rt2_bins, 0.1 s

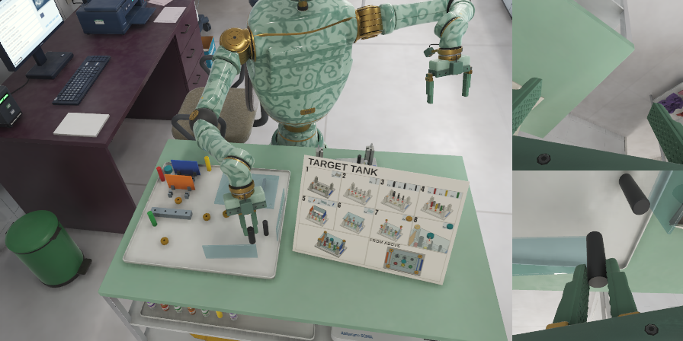R 676 -333 104, 38 1 -93, -2 100 0, 19. L 428 378 231, 38 0 -92, 0 100 0, 110. Base. Camera 1342 -380 1056, -68 9 -73, 21 97 -8

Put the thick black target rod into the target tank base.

0 127 128 144 128 128 128 255 128 128 128 128 128 128 0 128 128 128
